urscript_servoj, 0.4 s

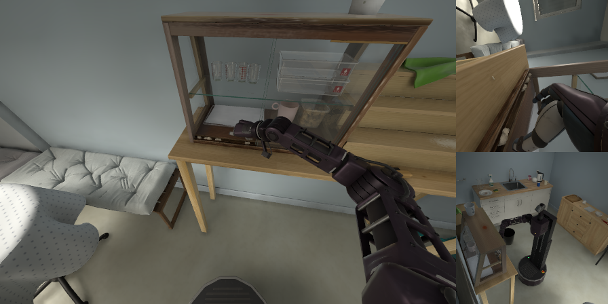R joints 68 39 -69 93 64 -38 -36, 624 -53 1058, 66 2 -75, 17 97 18, 48, tips 12 -2 104, 12 80 105, 5 37 62, -9 34 56, -18 33 50. Torso joints 732. Base. Head 0 45. Camera 133 -2 1456, 71 0 -71, 0 -100 0
servoj([1.1919, 0.6774, -1.2040, 1.6298, 1.1188, -0.6636, -0.6299])
rq_move(103)
set_thumb([0.012, -0.002, 0.104])
set_index([0.012, 0.080, 0.105])
set_middle([0.005, 0.037, 0.062])
set_ring([-0.009, 0.034, 0.056])
set_little([-0.018, 0.033, 0.050])
set_torso([0.732])
set_base([0.000, 0.000, 0.0000])
set_head([-0.0012, 0.7838])

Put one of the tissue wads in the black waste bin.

servoj([1.2159, 0.6854, -1.2335, 1.6013, 1.1457, -0.7137, -0.6898])
rq_move(163)
set_thumb([0.013, 0.011, 0.091])
set_index([0.013, 0.066, 0.092])
set_middle([0.005, 0.037, 0.063])
set_little([-0.018, 0.033, 0.051])
set_base([0.000, 0.000, 0.0001])
